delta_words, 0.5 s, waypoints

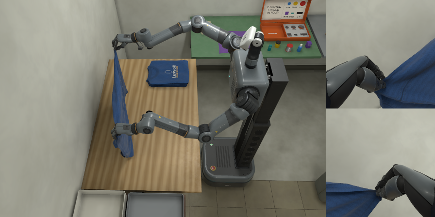R -369 1213 1364, -62 78 0, -78 -62 2, 0, tips 15 40 124, 24 50 125, 6 52 125, -13 47 121. L -334 1349 791, -54 84 1, 84 54 -1, 0, tips 16 -38 125, 24 -54 125, 6 -52 127, -13 -48 121. Base. Camera 1758, -4 81 58, 100 5 0

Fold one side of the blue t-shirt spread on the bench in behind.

R left 10 down 11 tipleft 1t505531486i498482492m500490495r500500500 L right 4 down 6 tipaway 0t505468485i499519491m500513493r500500500 B500500500
